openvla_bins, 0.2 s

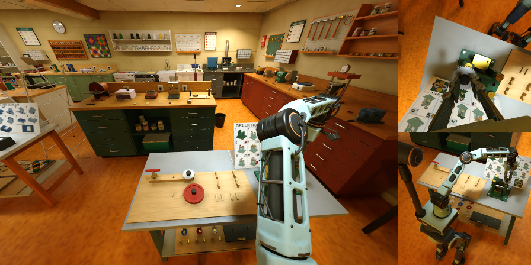R 503 118 677, 1 84 54, -79 34 -51, 27. Base. Camera 678, 0 -84 -54

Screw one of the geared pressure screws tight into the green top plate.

128 128 128 129 176 159 39 128 128 128
